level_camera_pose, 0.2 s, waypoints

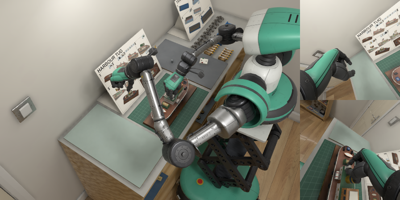R 118 1037 876, -4 100 -3, -74 -5 -67, 0, tips 16 36 124, 18 54 126, 7 45 63, -10 43 56, -22 42 51. L -104 790 719, 1 100 0, 84 -1 -54, 9, tips 15 -30 124, 15 -64 125, 6 -43 74, -10 -40 66, -22 -39 59. Base. Camera 1155, 0 77 64, 100 0 0
R530759469496600497426495433000t500500500i500500500m500500500r500500500l500500500 L474698430501600500584499446009t500500500i500500500m500500500r500500500l500500500 B500500500

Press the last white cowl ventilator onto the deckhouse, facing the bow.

R530760469492600495425491435000t502513495i501486494m500499501l501499501 Lr500500499
